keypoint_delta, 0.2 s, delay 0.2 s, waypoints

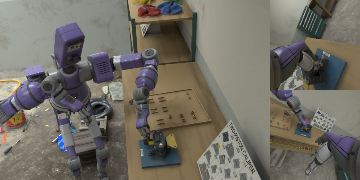R -343 925 1169, 1 100 0, 95 -1 -32, 96, tips 15 -12 123, 21 106 124, 4 106 125, -13 107 122. L -16 1100 1215, 36 91 -18, 36 4 93, 4, tips 15 -33 124, 16 -60 126, 7 -44 68, -10 -40 60. Base. Camera 2014, -4 55 83, 100 7 0

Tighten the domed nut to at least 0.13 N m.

R499500499 L517500518475500456463501475t501485495i503517494m500500497r500499497 B500500500
